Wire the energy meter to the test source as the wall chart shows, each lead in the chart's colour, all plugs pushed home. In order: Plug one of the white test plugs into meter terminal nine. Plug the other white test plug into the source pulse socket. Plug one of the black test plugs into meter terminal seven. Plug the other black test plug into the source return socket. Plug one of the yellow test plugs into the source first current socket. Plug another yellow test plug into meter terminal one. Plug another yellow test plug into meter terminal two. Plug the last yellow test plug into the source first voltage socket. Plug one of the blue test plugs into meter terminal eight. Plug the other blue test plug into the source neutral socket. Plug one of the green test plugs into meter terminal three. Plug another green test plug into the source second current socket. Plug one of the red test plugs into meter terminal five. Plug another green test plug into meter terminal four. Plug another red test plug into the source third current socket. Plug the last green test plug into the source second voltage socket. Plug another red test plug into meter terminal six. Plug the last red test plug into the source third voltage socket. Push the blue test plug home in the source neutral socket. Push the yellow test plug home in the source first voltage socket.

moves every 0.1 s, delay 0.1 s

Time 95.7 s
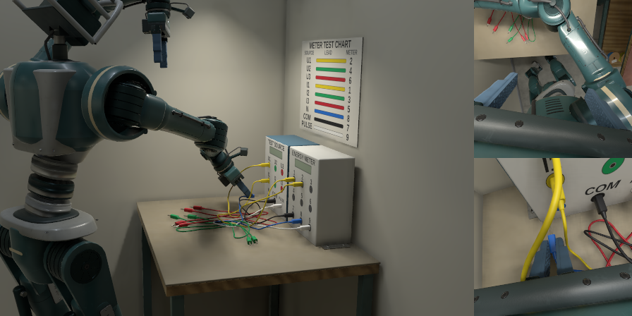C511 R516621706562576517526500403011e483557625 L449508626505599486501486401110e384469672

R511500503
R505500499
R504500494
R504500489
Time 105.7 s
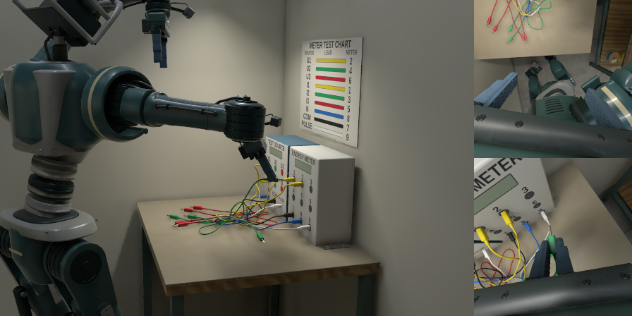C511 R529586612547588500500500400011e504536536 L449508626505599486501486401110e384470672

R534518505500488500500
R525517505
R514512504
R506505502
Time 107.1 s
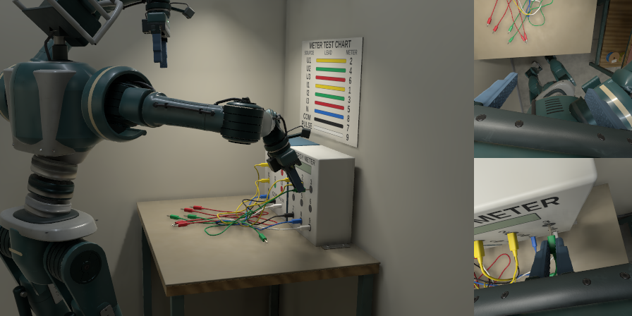C511 R547593615546588512526500403011e504537536 L449508626505599486501486401110e384470672

R513500504e503498505
R515501504
R514501504
R513501503
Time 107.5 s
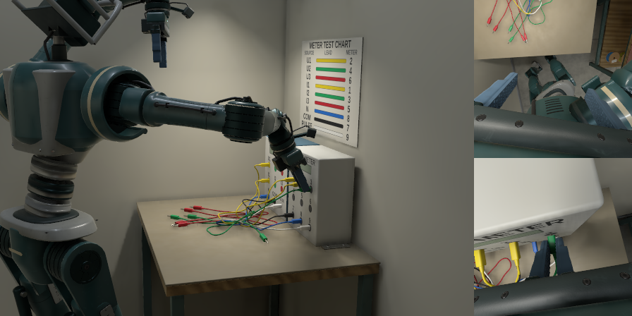C511 R551593616546588512526500404011e505536538 L448508626505599486501486401110e384469672

hold
R511501503
R505501501
R499501500
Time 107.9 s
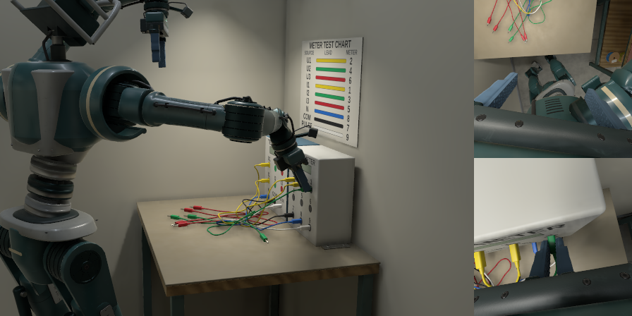C511 R551593616545589512526499404011e505537539 L448508626505599486501486401110e384469672

R498501499
hold
R498500500
hold
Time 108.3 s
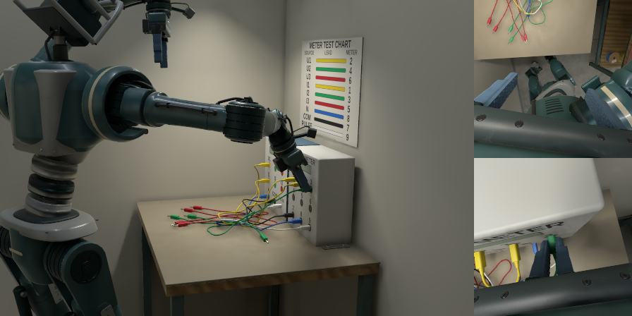C511 R551593616547588513526500403011e505536537 L449508626505599486501486401110e384469672

R498500500500500501515
hold
R499500499500500500500
hold
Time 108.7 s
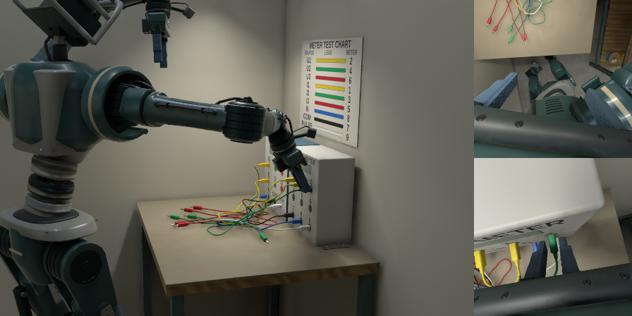C511 R551594617546588513526500403020e505536537 L449508626505599486501486401110e384469672

R499500500
R494495499
R486489497
R474480494500500501500
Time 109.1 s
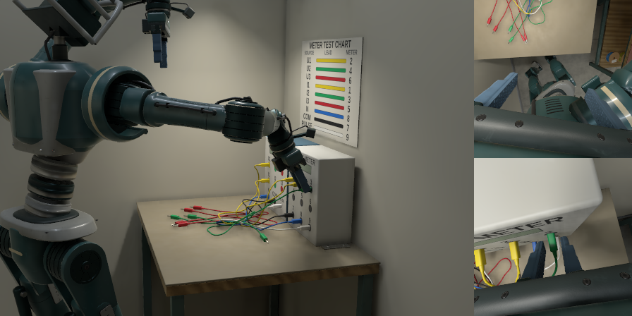C511 R550593616546588513526500403026e504536537 L449508626505599486501486401110e384469672

R461472493499502503500
R451472495497510513500
R445477498496519524500
R453489502499532526500
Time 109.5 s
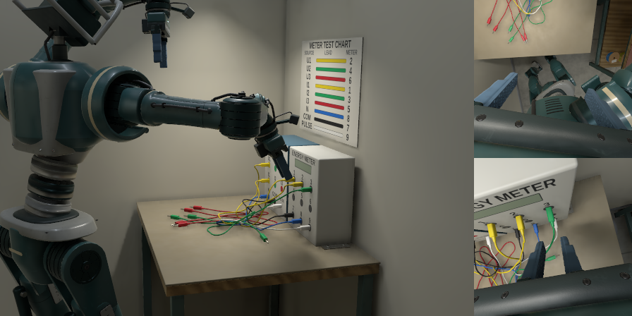C511 R537584614543589511523500403026e503534534 L449508626505599486501486401110e384469672

R466502505501543522500
R476514508501550513500e509504522
R483522509499553504500
R489531511494552495500
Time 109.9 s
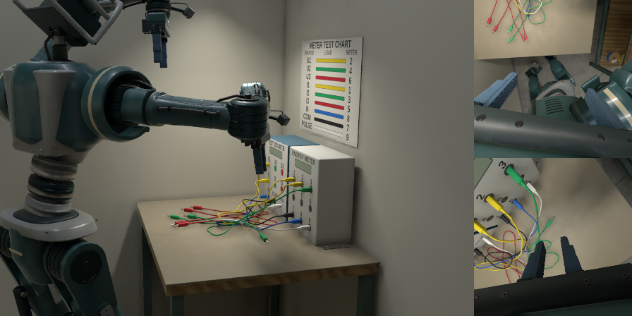C511 R518582615511599496463500407026e507535543 L449508626505599486501486401110e384470672

R495541511488549489500
R502551512484539487500
R508558511482529489500
R511554508485516492500
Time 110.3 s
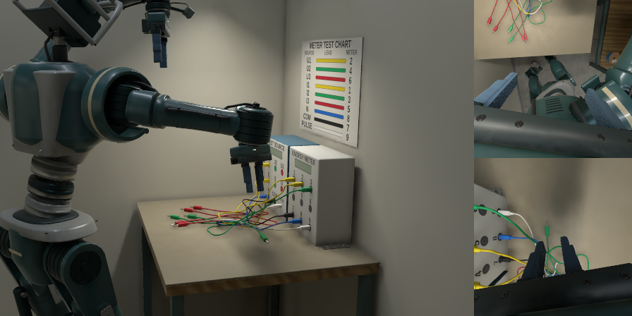C511 R516599620514595472412499453026e511543560 L449508626505599486501486401110e384470672

R511542506492505496500
R509529503497501498500
R506518501
R503508501
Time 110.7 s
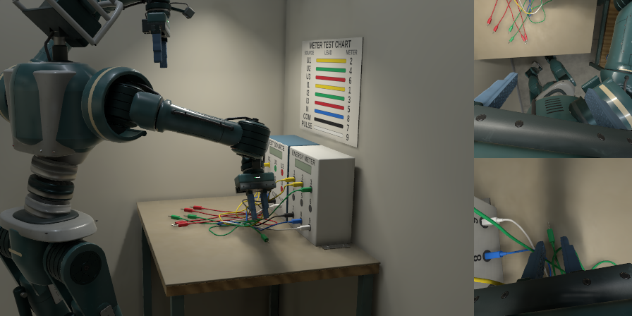C511 R520617623515588456406500466026e509552574 L449508626505599486501486401110e384470672

R501503501
hold
hold
R503500493500498500500e501495494
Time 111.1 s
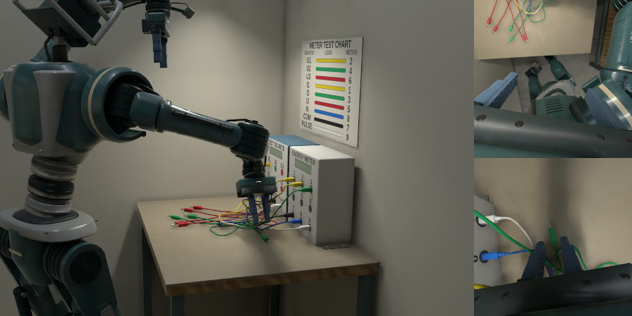C511 R521620623516588456406500466026e509553574 L449508626505599486501486401110e384470672

R506500486e502493488
R507503484500498500500
R506507487500498500500
R504512492
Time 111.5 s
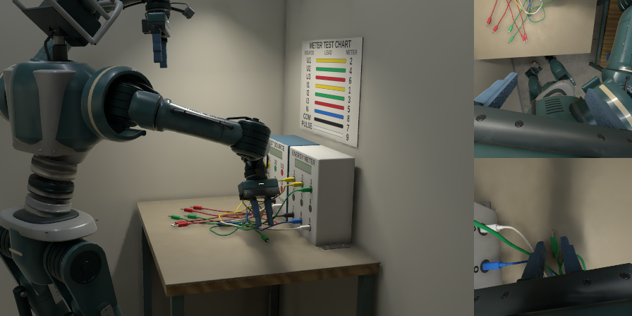C511 R523621618517588456407500464026e510551570 L449508626505599486501486401110e384470672

R502517496
R500519499
R500517501
R499510504
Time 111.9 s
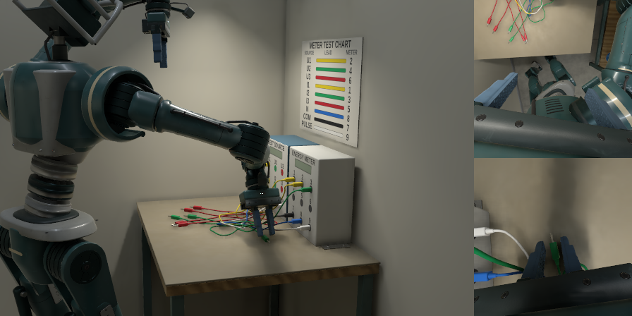C511 R524628617518588456407500463026e509553570 L449508626505599486501486401110e384470672

R497505505
R497503506
R498502505
R499502503
